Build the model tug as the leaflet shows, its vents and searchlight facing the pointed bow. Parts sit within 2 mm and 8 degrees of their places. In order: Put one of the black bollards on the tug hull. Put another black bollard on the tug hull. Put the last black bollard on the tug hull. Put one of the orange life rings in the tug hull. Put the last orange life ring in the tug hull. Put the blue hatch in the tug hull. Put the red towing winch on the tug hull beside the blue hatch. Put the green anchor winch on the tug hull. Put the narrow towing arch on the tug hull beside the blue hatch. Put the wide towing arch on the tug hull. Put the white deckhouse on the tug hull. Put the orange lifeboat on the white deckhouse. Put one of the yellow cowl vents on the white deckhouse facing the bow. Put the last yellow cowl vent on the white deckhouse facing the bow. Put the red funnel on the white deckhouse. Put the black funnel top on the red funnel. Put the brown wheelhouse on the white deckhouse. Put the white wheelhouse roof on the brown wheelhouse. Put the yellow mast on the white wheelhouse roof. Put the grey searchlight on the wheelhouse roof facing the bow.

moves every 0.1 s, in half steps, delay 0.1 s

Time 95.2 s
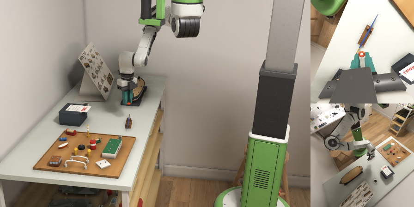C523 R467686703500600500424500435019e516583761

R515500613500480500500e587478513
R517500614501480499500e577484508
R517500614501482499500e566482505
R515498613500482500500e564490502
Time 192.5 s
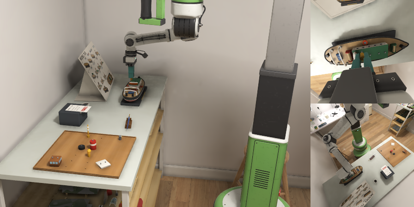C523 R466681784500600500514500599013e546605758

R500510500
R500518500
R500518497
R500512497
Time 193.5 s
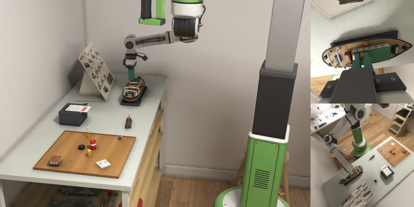C523 R466685784500600500514500599013e546608757

R500504500
R500504500
hold
hold
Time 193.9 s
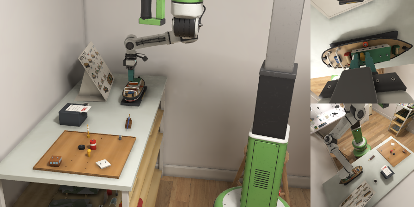C523 R466686784499600500514500599021e546608757

hold
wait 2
R501480499
R501462499
R499454496
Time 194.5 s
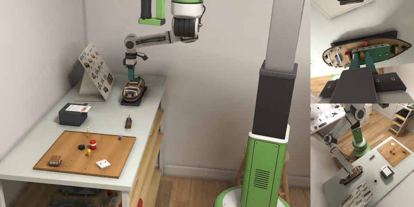C523 R466682784499600500514500599021e547606758

R497460484e504476507
R492474461e504484504
R488486436499500499504
R483496413
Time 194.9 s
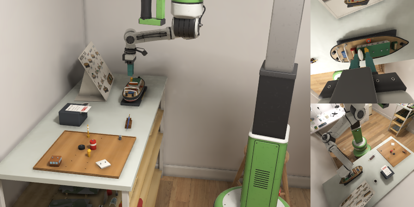C523 R465676776500600500514500599021e548603758

R481498398
R479500393500500500500e489516497
R477500391e482514498
R477500391e473518497
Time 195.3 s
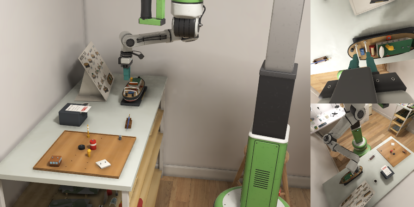C523 R460675753500600500514500599025e546607757

R480500391e468520497
R479500393
R480500391
R479500390
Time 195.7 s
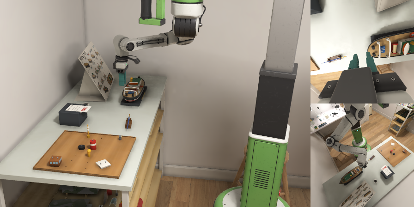C523 R456676730500600500514500599025e537612756

R479500393
R479500393e436526485
R479500393e430524482
R480500391500502500500e425528476
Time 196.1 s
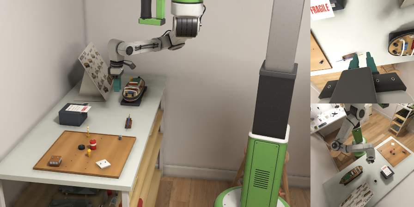C523 R451676707500600500514500599025e523618753

R480500391e421530469
R479500393e416528463
R479500393
R479500393e407508460
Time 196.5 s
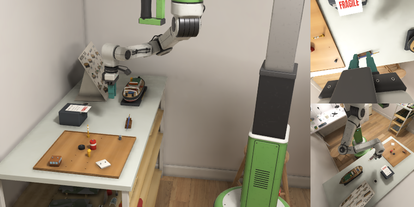C523 R447676684500600500515500599025e506624745

R479498393e402490459
R479498393e406498447
R479500390e416514433
R480500391e419512428
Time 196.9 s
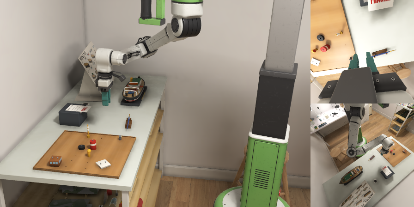C523 R442676660500600501515499599025e485624734

R479500393e412486432
R479500393e416480428
R479498393e428494417
R480500391e440504409
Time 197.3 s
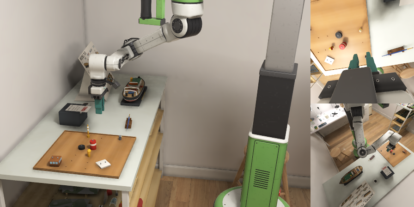C523 R438676637500600501515499599025e468622717

R479504393e448506407
R479514396499502501500e455506406
R481528398e465508408
R483548410
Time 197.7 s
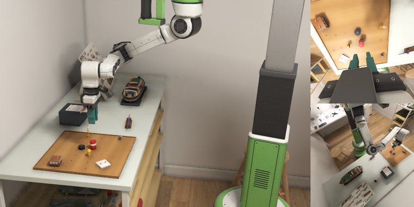C523 R433679614500600500516500599025e458624696

R485568427
R490580453
R493580474
R498564491
